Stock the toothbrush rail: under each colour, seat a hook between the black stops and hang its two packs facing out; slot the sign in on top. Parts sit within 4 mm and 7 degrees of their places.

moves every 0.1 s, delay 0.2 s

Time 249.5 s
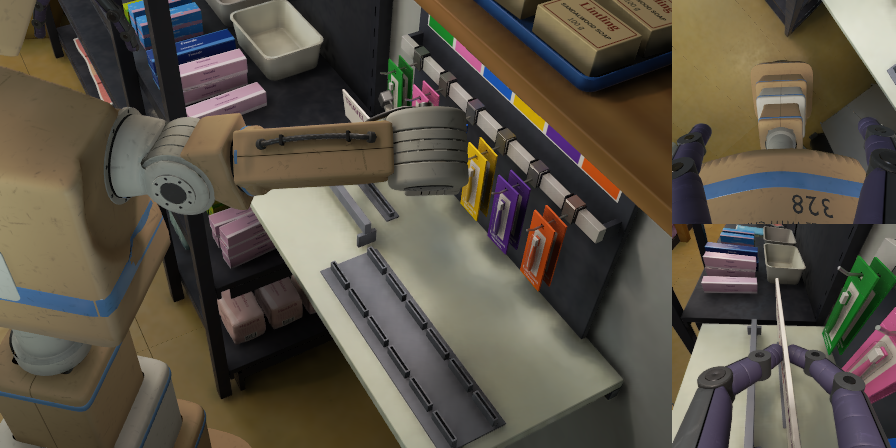C547 R519721516473547584593490536000t500493645i500508646e525646420 L408671508500600500598500478126t500575646i500426647e348601481

R510449480500499498500e484497453
R510449480500498498500e485504457
R513449481e488508465
R520453484500499499500e492506478
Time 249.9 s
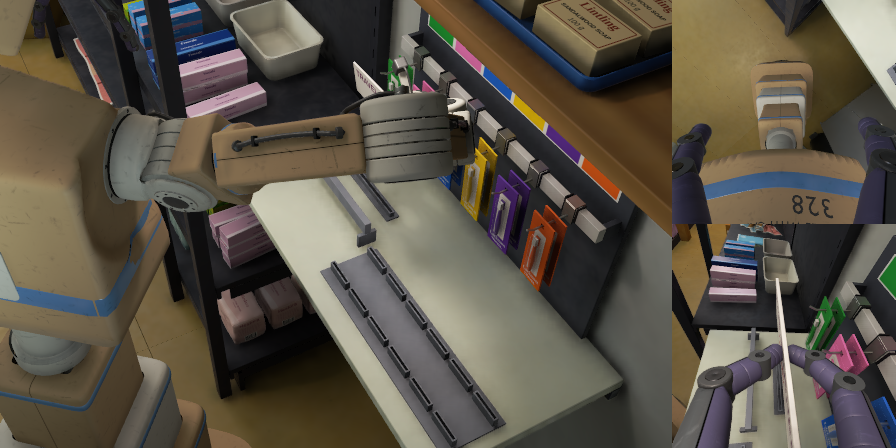C547 R523700508473548584592487537000t500493645i500508646e518635406 L408671507500600500598500478126t500575646i500426647e348601481

R528458486500499498500e497504492
R537464489e505508503
R544470492e512511513
R548478494e516510522
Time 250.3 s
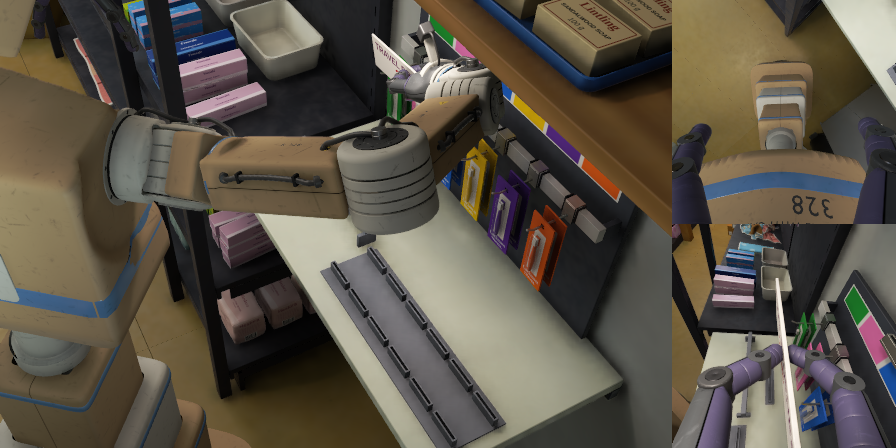C547 R532681501473548583591485538000t500493645i500508646e513636395 L408671507500600500598500478126t500575646i500426647e348601481

R548484496e517506532
R541489500e515502536
R534492503e512500537
R527496506
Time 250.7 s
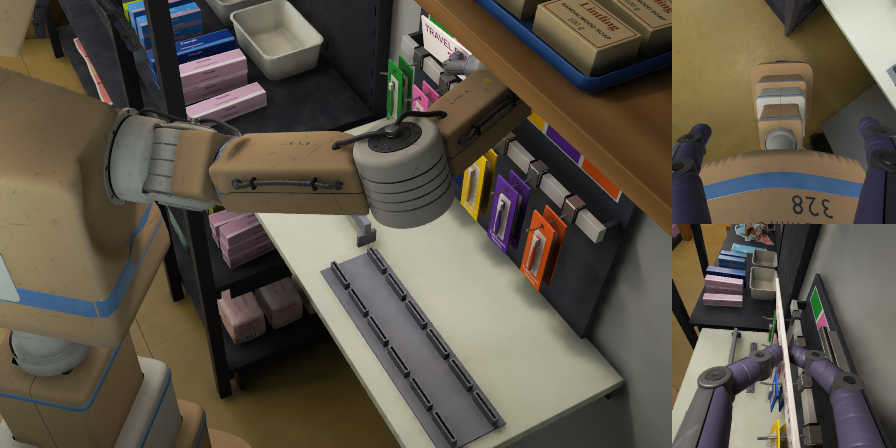C547 R552671498473548583591485539000t500493645i500508646e519639403 L408671507500600500598500478126t500575646i500426647e348601481

R521498506
R516499506
R512500505
hold
